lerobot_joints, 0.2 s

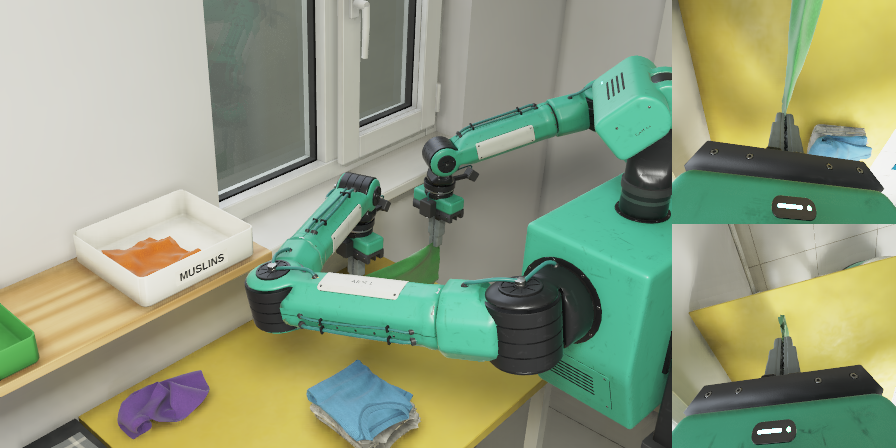R joints 99 36 -111 97 96 -74 -32, 608 -178 945, 0 0 -100, -100 0 0, 2. L joints 79 25 -83 92 80 -93 -24, 608 69 945, 1 1 -100, -100 0 -1, 2. Torso joints 649. Base. Camera -458 1077 1907, 65 -58 -49, -67 -75 0
{"right_j1.pos": 99.2, "right_j2.pos": 36.4, "right_j3.pos": -110.7, "right_j4.pos": 96.9, "right_j5.pos": 95.8, "right_j6.pos": -73.8, "right_j7.pos": -31.8, "right_grip.pos": 2, "left_j1.pos": 79.3, "left_j2.pos": 24.7, "left_j3.pos": -83.1, "left_j4.pos": 91.9, "left_j5.pos": 79.6, "left_j6.pos": -92.8, "left_j7.pos": -23.9, "left_grip.pos": 2, "t1.pos": 649.0, "forward.pos": 0.0, "left.pos": 0.0, "turn_left.pos": 0.0}

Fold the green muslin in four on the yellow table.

{"right_j1.pos": 98.7, "right_j2.pos": 35.1, "right_j3.pos": -109.9, "right_j4.pos": 93.5, "right_j5.pos": 96.4, "right_j6.pos": -74.5, "right_j7.pos": -33.9, "right_grip.pos": 4, "left_j1.pos": 79.6, "left_j2.pos": 23.8, "left_j3.pos": -82.9, "left_j4.pos": 88.5, "left_j5.pos": 79.6, "left_j6.pos": -92.7, "left_j7.pos": -26.3, "left_grip.pos": 0, "t1.pos": 649.0, "forward.pos": -0.1, "left.pos": 0.1, "turn_left.pos": 0.0}
